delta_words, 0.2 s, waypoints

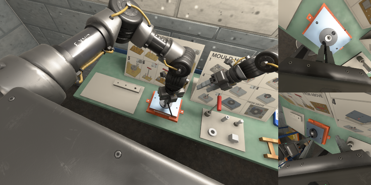R 326 561 371, -53 84 8, 84 52 13, 70. L 146 622 327, 0 100 0, 99 0 16, 5. Base. Head 25 58. Camera 730, 0 85 53, 100 0 0

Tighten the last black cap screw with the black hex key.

R right 0 L left 2 down 7 near 7 tipnear 1 ccw 5 close 5 B500500500 E499500
